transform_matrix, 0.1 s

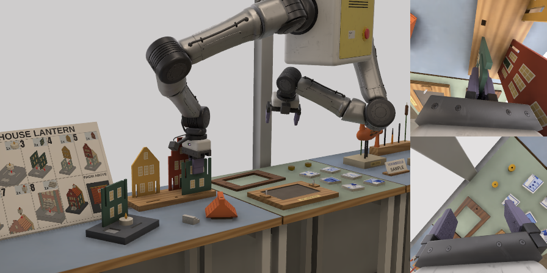R 239 -132 214, 33 -34 -88, -81 -57 -8, 94. L 324 284 96, 0 0 -100, 94 -33 0, 5. Base. Camera -812 1818 582, 57 -80 -19, -81 -58 0
right matrix: 0.476 -0.814 0.333 0.239 -0.742 -0.575 -0.344 -0.132 0.472 -0.083 -0.878 0.214; gripper: 0.094
left matrix: 0.330 0.944 0.002 0.324 0.944 -0.330 -0.002 0.284 -0.001 0.003 -1.000 0.096; gripper: 0.005
base: 0.000 0.000 0.000

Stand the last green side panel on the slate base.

left matrix: 0.331 0.944 0.003 0.324 0.944 -0.331 -0.003 0.284 -0.002 0.004 -1.000 0.102; gripper: 0.000
